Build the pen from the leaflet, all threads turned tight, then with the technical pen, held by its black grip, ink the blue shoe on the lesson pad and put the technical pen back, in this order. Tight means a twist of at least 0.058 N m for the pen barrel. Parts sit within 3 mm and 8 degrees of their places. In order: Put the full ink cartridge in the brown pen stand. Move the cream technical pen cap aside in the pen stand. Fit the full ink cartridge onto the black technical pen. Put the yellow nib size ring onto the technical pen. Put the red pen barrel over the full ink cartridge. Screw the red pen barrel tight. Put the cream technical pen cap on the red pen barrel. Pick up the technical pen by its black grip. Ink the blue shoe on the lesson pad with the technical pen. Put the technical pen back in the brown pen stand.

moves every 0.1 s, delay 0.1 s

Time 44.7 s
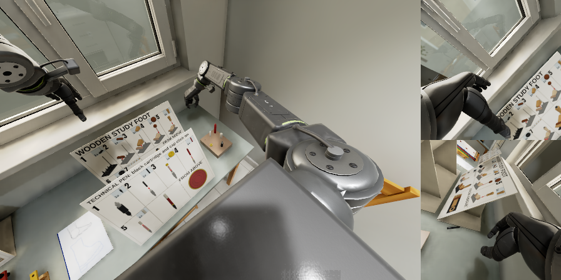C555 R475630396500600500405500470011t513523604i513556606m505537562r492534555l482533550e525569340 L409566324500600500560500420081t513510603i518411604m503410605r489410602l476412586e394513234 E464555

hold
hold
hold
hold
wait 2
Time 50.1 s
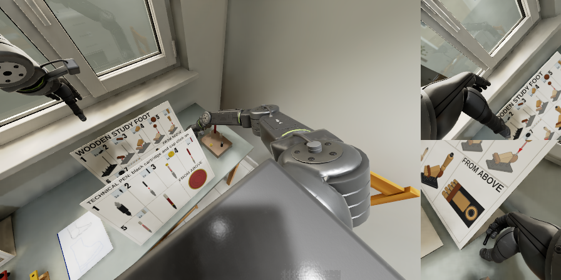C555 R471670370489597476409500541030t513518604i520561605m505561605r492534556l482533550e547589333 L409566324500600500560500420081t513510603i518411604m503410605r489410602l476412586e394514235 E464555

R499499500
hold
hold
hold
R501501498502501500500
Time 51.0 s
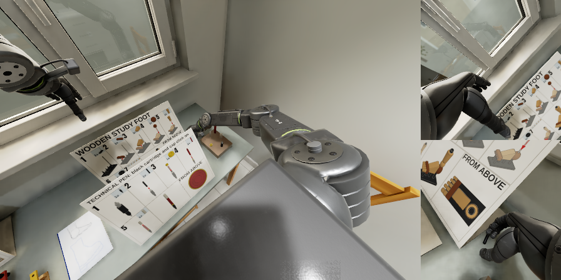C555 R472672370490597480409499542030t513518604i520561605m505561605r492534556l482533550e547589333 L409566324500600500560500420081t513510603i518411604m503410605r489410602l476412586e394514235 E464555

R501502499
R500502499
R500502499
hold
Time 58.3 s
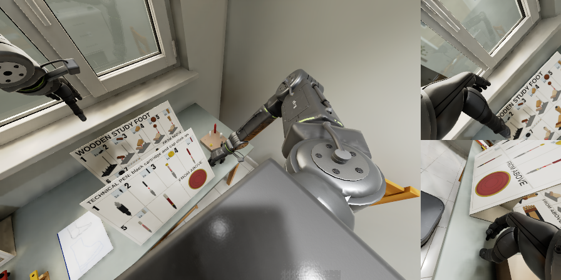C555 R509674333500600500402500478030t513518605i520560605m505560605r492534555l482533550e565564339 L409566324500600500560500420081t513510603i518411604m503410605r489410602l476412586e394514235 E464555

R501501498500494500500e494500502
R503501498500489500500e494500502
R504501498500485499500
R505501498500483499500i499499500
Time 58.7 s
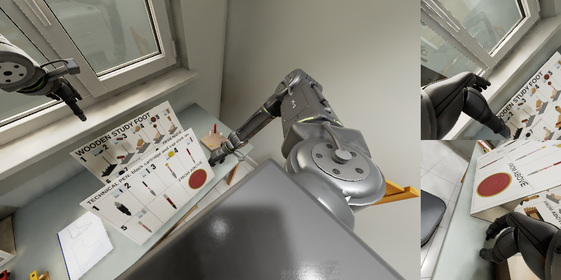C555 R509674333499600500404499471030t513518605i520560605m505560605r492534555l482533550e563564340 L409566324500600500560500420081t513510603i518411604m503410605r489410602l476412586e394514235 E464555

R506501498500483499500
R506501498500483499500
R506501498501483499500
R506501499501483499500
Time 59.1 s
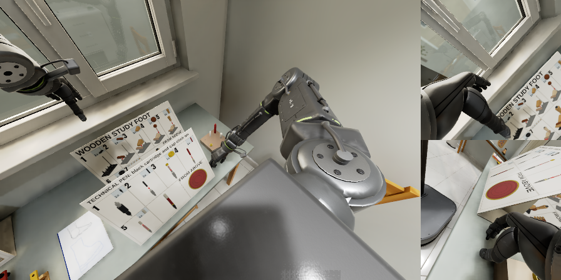C555 R511674333499600500412499452030t513518605i520561605m505561605r492534555l482533550e561563341 L409566324500600500560500420081t513510603i518411604m503410605r489410602l476412586e394514235 E464555

R506501499500483499500m501500501
R505501499500483499500
R505501499500483500500
R505501500500483500500e493503501
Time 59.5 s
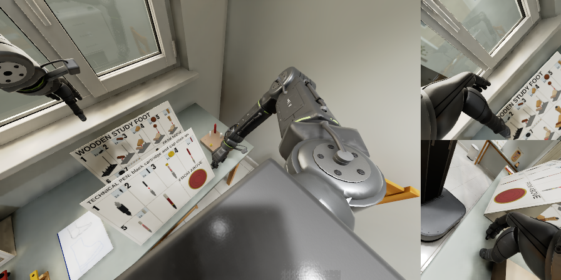C555 R512674333499600500423500436030t513518605i520561605m505560605r492534555l482533550e558563341 L409566324500600500560500420081t513510603i518411604m503410605r489410602l476412586e394514235 E464555

R505501500500483499500e495505500
R505501500501483499500m502501501e496506500
R504501500501483499500i500497500e495506500
R504501501501483500500e495506500
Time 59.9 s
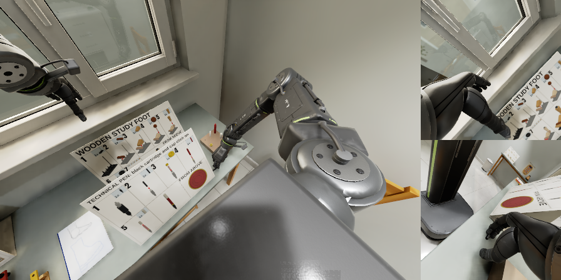C555 R514674333499600500438500422030t513518605i520561605m505561605r492534555l482533550e558564341 L409566324500600500560500420081t513510603i518411604m503410605r489410602l476412586e394514235 E464555

R504502501500483499500e493507500
R504502501500483499500e496508499
R504502501500483499500m501501500e495508499
R505501501501483500500i498497499e497508499
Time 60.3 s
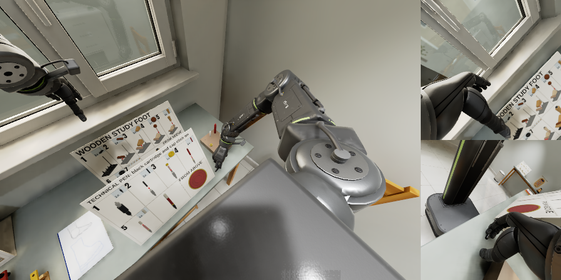C555 R515674334499600500455500411030t513518605i521561606m506560606r492534555l482533550e557566341 L409566324500600500560500420081t513510603i518411604m503410605r489410602l476412586e394514235 E464555

R505501502501483500500e496507499
R504501502501484500500m500502500e497508499
R503501501
hold
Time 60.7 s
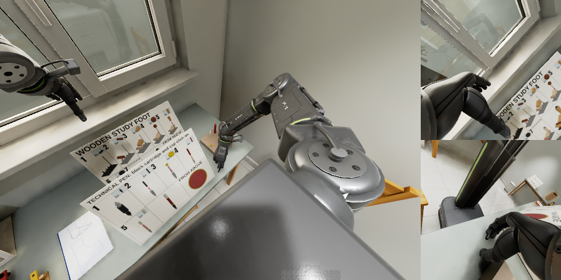C555 R516674334499600500473500404030t513518605i520561605m505560605r492534555l482533550e556568341 L409566324500600500560500420081t513510603i518411604m503410605r489410602l476412586e394514235 E464555

R501500499m501502501
R501499499500499499500e501502499
R501498499e503503498
R501497499m501502501e504503498
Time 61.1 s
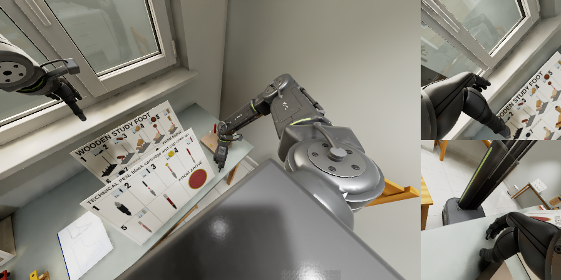C555 R516673334500600500475500403030t513518605i520561605m505561605r492534555l482533550e557569340 L409566324500600500560500420081t513510603i518411604m503410605r489410602l476412586e394513235 E464555

R500494499e506500498
R499490499e509497498
R500483499e513493498
R500478499e515491498
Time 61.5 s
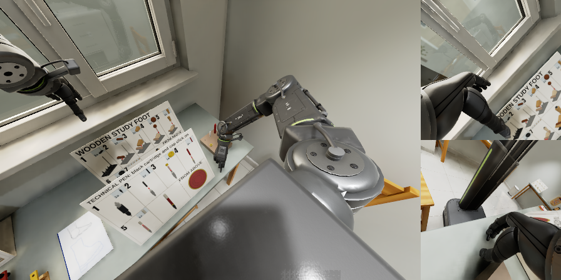C555 R516671334500600500475500403030t513518605i520560605m505561605r492534555l482533550e560568340 L409566324500600500560500420081t513510603i518411604m503410605r489410602l476412586e394514235 E464555

R500475499e515488498
R500475499i499499500e515490497
R500482499
R500491499500500500500m501501500
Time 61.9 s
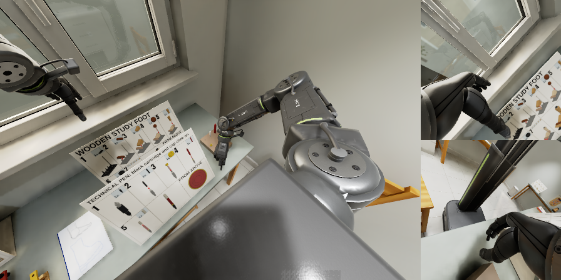C555 R516663334500600501475500403030t513518605i520560605m505561606r492534555l482533550e565564339 L409566324500600500560500420081t513510603i518411604m503410605r489410602l476412586e394514235 E464555

Rm501500500
hold
Ri500499500
hold
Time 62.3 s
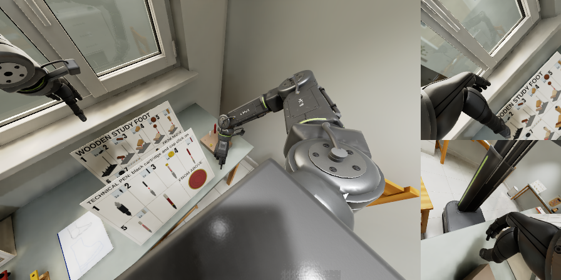C555 R516662334500600500475500403030t513518605i520560605m505561605r492534555l482533550e566564339 L409566324500600500560500420081t513510603i518411604m503410605r489410602l476412586e394514235 E464555

hold
hold
Ri499500500
hold
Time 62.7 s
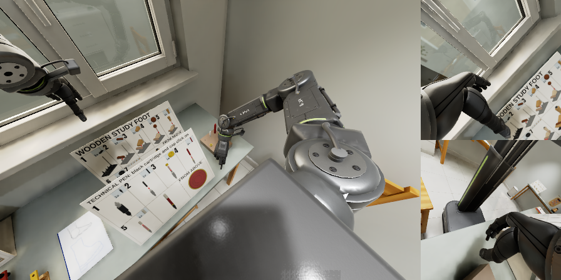C555 R516662334500600500475500403030t513518605i520560605m506561605r492534555l482533550e565564339 L409566324500600500560500420081t513510603i518411604m503410605r489410602l476412586e394514235 E464555

hold
R499500499i499500499
R498508500500504500500i499501499
R497516501500508500500
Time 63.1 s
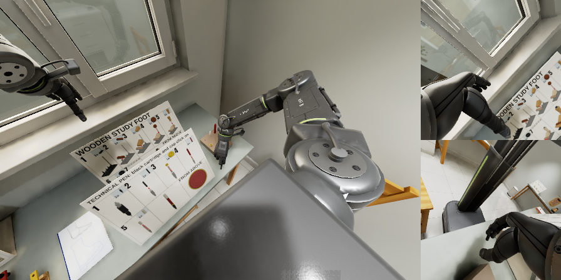C555 R516662334500600500475500403030t513518605i520560605m506561605r492534555l482533550e565565339 L409566324500600500560500420081t513510603i518411604m503410605r489410602l476412586e394514235 E464555

R497522502500511500500
R498522502501510500500i499500500m500499500
R498518501501507500500
R499512500i499500501
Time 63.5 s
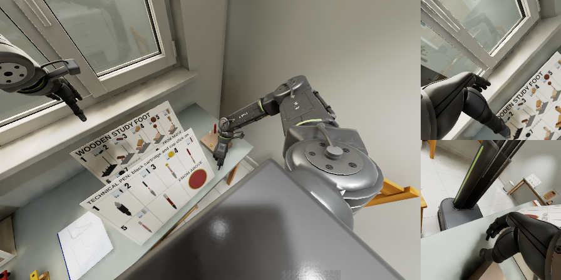C555 R515670335500600500464500407030t513518605i520561605m505561605r492534555l482533550e563570338 L409566324500600500560500420081t513510603i518411604m503410605r489410602l476412586e394514235 E464555

R499508499i500500501
R500507499
hold
Rm500500499
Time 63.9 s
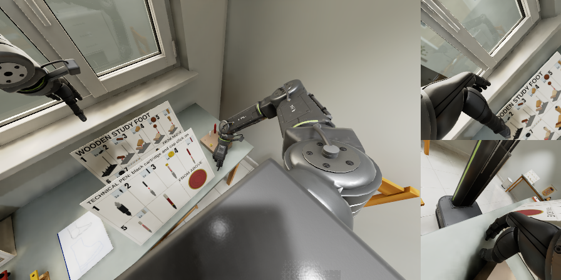C555 R515673336500600500463500407030t513518605i520561606m505561605r492534555l482533550e562572338 L409566324500600500560500420081t513510603i518411604m503410605r489410602l476412586e394514235 E464555

hold
hold
Rm500501500
R500500499m501511501
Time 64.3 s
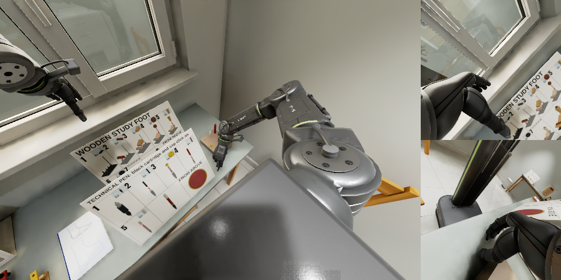C555 R515673336500600501463501407030t513518605i520561606m505561605r492534555l482533550e562572338 L409566324500600500560500420081t513510603i518411604m503410605r489410602l476412586e394514235 E464555

Rm501512501
Rm502512501
Rm502512500
Rm503512499
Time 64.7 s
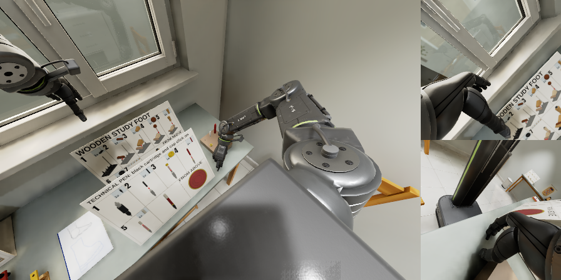C555 R515673336500600501463501407035t513518605i520561606m506570605r492534555l482533550e562572338 L409566324500600500560500420081t513510603i518411604m503410605r489410602l476412586e394514235 E464555

Rm502512499
R500500499500500500500m502509499
Rm500502500
Rm499495500
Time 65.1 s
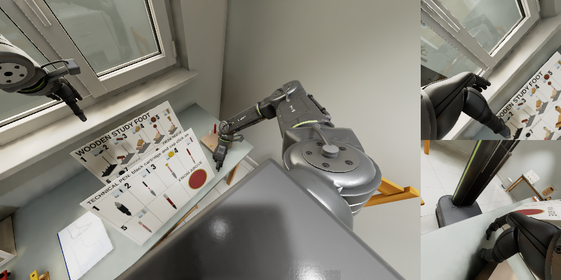C555 R515673336500600500463500407041t513518605i520561606m508583604r492534555l482533550e562572338 L409566324500600500560500420081t513510603i518411604m503410605r489410602l476412586e394514235 E464555

Rm499494500
Rm500497500
hold
hold
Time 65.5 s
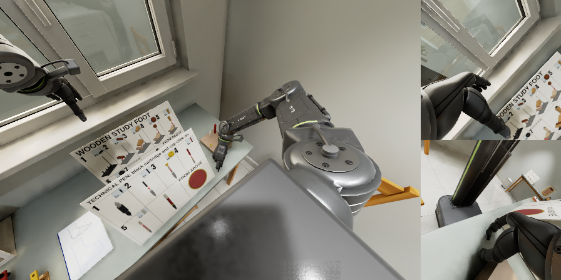C555 R515673336500600500463500407039t513518605i520561606m507578604r492534555l482533550e562572338 L409566324500600500560500420081t513510603i518411604m503410605r489410602l476412586e394514235 E464555

R500498499
R500497499m500499500
R500494499
R500491498
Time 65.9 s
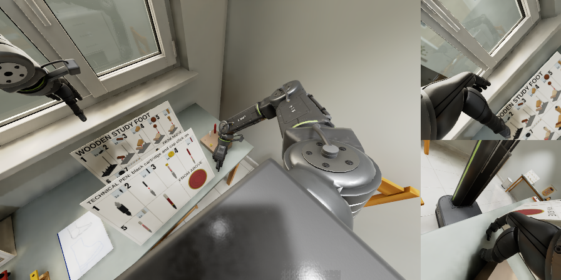C555 R515673336500600500463500407039t513518605i520561606m507578604r492534555l482533550e562571338 L409566324500600500560500420081t513510603i518411604m503410605r489410602l476412586e394514235 E464555

R500485498m500499500
R500480498500501500500
R500480498500505500500
R499483496500509500500
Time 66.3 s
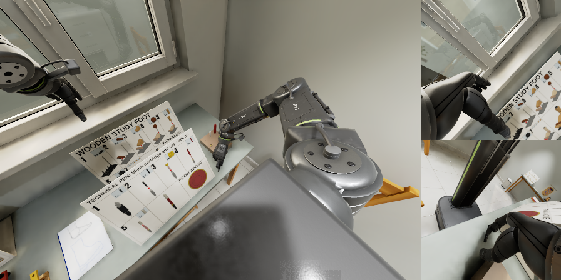C555 R515668336500600501462501408038t513518605i520561606m507577604r492534555l482533550e565567338 L409566324500600500560500420081t513510603i518411604m503410605r489410602l476412586e394514235 E464555

R500489496500515500500
R499494496500519500500
R500497496500522500500
R500499496500523500500
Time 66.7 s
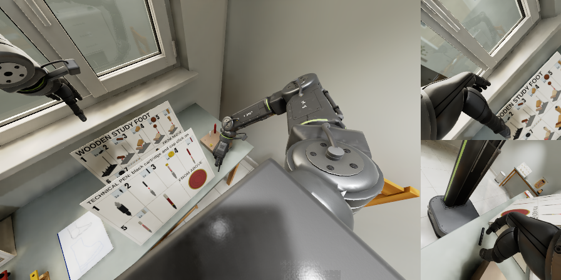C555 R514665335500600501446501416038t513518605i520561606m507576604r492534555l482533550e571565337 L409566324500600500560500420081t513510603i518411604m503410605r489410602l476412586e394514235 E464555

R500499496500523501500
R500499496500523501500
R499499496500522501500
R499499495500522500500
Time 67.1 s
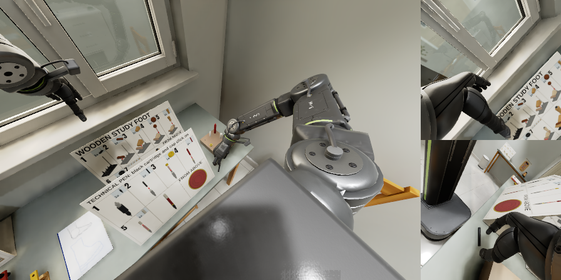C555 R514664334500600501425500434038t513518605i520561606m507576604r492534555l482533550e576564334 L409566324500600500560500420081t513510603i518411604m503410605r489410602l476412586e394514235 E464555

R499500495500522500500
R500500495500523500500
R500500495500523500500
R500499495500523501500
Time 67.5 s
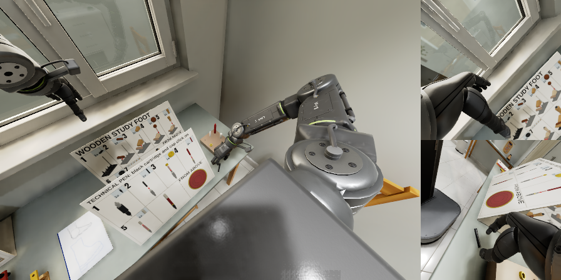C555 R514665332500600500410500456038t513518605i520561606m507576604r492534555l482533550e580563332 L409566324500600500560500420081t513510603i518411604m503410605r489410602l476412586e394514235 E464555

R499499495500522501500
R499500495500522500500
R499500495500522500500
R498499495500523500500
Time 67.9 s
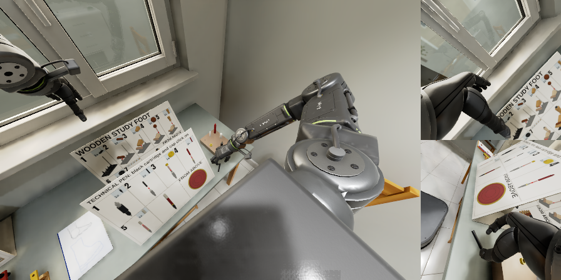C555 R514665331500600500402500482038t513518605i520561606m507576604r492534555l482533550e579561333 L409566324500600500560500420081t513510603i518411604m503410605r489410602l476412586e394514235 E464555

R498499496500523501500e494494505
R500500496500522500500e499499501
R501500496500521500500e504504497
R501500495500519499500e503506497
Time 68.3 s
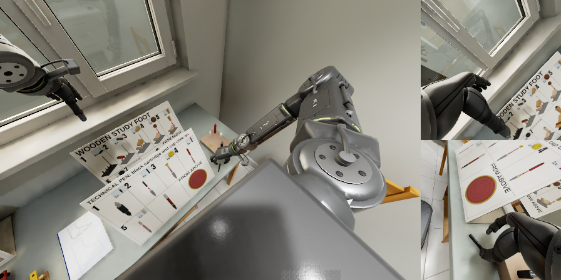C555 R514665330499600500400499509038t513518605i520561606m507576604r492534555l482533550e579559334 L409566324500600500560500420081t513510603i518411604m503410605r489410602l476412586e394514235 E464555

R500500497500513500500
R500500498500507500500
R500499499
hold
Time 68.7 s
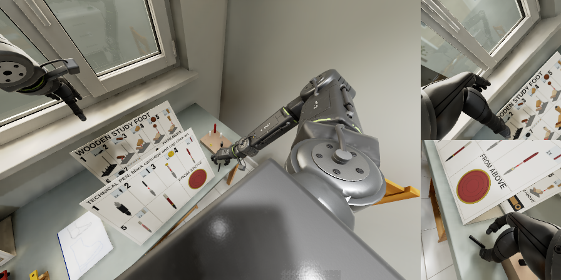C555 R514665330500600500403500524038t513518605i520561606m507576604r492534555l482533550e580561333 L409566324500600500560500420081t513510603i518411604m503410605r489410602l476412586e394514235 E464555

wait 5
Rt500499500i500501500m500499500
Rt500493501i499508501m498489497
Rt499483501i496518501m497474486
Rt500476499i495523499m498465469
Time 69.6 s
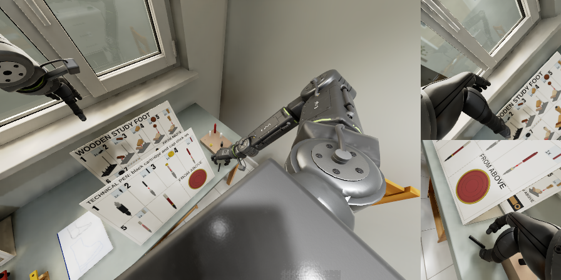C555 R514665329500600500403500524041t513514605i519566607m506569602r492534555l482533550e580561333 L409566324500600500560500420081t513510603i518411604m503410605r489410602l476412586e394514235 E464555

Rt500479498i495519497m500474468
Ri496510497m501488478
hold
Rm500498494
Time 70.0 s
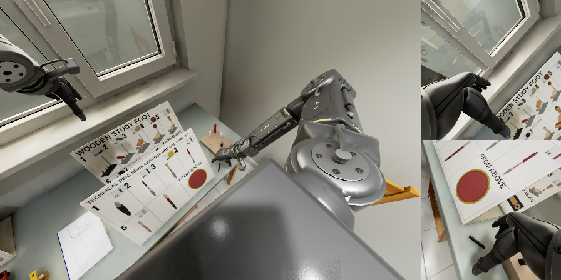C555 R514665329500600500403500524059t512491604i513588604m505537568r492534555l482533550e580561333 L409566324500600500560500420081t513510603i518411604m503410605r489410602l476412586e394514235 E464555

Rt500499500i500501500m500499495
Rt500505501i500495501
Rt500509499i500489497
Rt500512495i500488494
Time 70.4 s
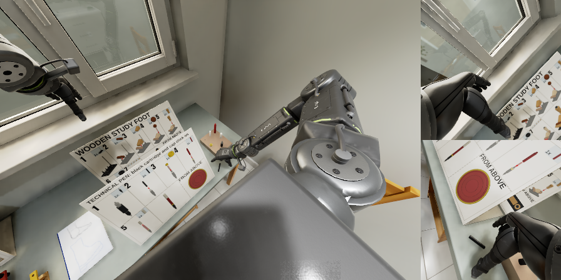C555 R514665329500600500403500524056t512492604i513585605m505536563r492534555l482533550e580561333 L409566324500600500560500420081t513510603i518411604m503410605r489410602l476412586e394514235 E464555

Rt500509493i500490488
Rt501506495i501491489
Ri501490493
Rt499497490i501490497
